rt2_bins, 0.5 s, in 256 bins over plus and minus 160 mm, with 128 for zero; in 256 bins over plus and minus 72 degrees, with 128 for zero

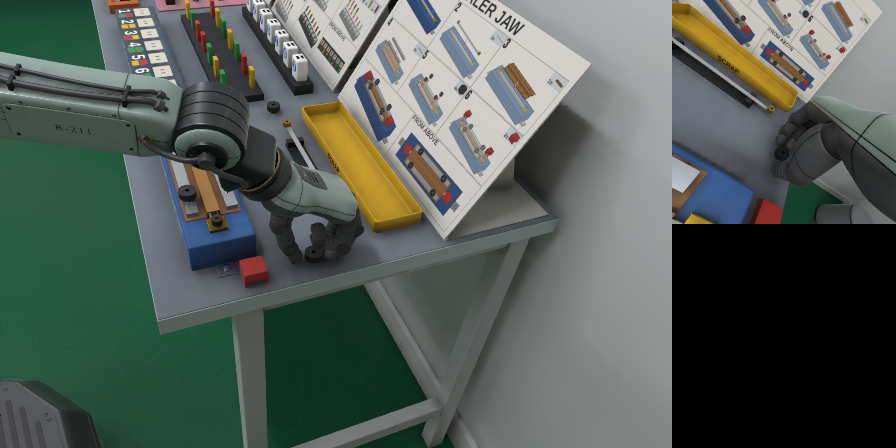R 652 -236 820, 0 0 -100, 99 -16 0, 28, tips 19 33 148, 30 79 150, 9 81 150, -14 50 72. Base. Camera 375 -690 1361, 42 60 -68, 86 -51 7

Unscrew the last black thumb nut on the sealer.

0 128 128 139 128 128 128 192 128 128 129 128 128 128 128 128 128 128 126 132 128 128 128
